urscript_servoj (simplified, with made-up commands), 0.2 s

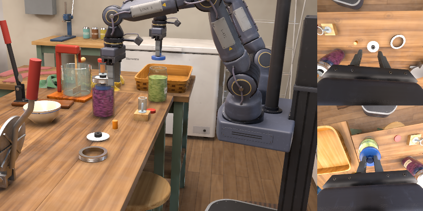R joints -29 36 -9 71 -13 80 14, 520 -82 238, 0 0 -100, -17 99 0, 21. L joints 5 22 -21 75 -11 76 -14, 471 430 216, 0 0 -100, -14 99 0, 47. Torso joints 453. Base. Camera -172 1571 530, 37 -88 -29, -92 -39 3
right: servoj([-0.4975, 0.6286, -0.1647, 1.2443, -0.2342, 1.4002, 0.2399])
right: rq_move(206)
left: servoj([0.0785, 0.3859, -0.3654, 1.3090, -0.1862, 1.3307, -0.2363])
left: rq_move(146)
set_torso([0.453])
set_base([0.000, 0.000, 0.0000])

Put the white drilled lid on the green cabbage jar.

right: servoj([-0.4896, 0.6314, -0.1659, 1.2583, -0.2350, 1.3811, 0.2356])
right: rq_move(224)
left: servoj([0.0844, 0.4094, -0.3718, 1.3138, -0.1845, 1.3021, -0.2126])
set_base([0.000, 0.000, -0.0002])
